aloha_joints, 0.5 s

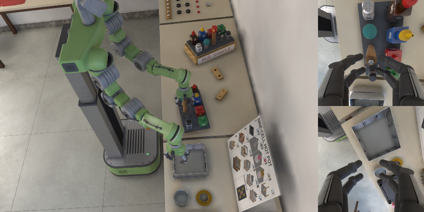R joints 45 1 85 29 114 155 92, 410 -529 228, 0 0 -100, 92 -39 0, 40, tips 19 -28 146, 18 28 147, -18 28 146, -18 -28 146. L joints -41 14 51 43 53 -139 -83, 470 -136 138, 0 0 -100, 100 5 0, 36, tips 18 26 146, 18 -26 146, -18 -21 145, -18 21 145. Torso joints 741. Base. Camera 464 -1173 1612, -8 57 -82, 99 -1 -11
[-0.709, 0.250, 0.897, 0.747, 0.927, -2.426, -1.451, 0.29, 0.018, 0.026, 0.146, 0.018, -0.026, 0.146, -0.018, -0.021, 0.145, -0.018, 0.021, 0.145, 0.788, 0.024, 1.479, 0.511, 1.991, 2.704, 1.601, 0.32, 0.019, -0.028, 0.146, 0.018, 0.028, 0.147, -0.018, 0.028, 0.146, -0.018, -0.028, 0.146, 0.741, 0.000, 0.000, 0.000]

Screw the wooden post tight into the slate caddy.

[-0.672, 0.238, 1.061, 0.512, 0.826, -2.283, -0.425, 0.27, 0.018, 0.026, 0.146, 0.018, -0.025, 0.146, -0.018, -0.025, 0.146, -0.018, 0.025, 0.146, 0.788, 0.023, 1.480, 0.511, 1.991, 2.704, 1.600, 0.32, 0.018, -0.028, 0.146, 0.018, 0.028, 0.147, -0.018, 0.028, 0.147, -0.018, -0.028, 0.146, 0.741, 0.000, 0.000, 0.000]
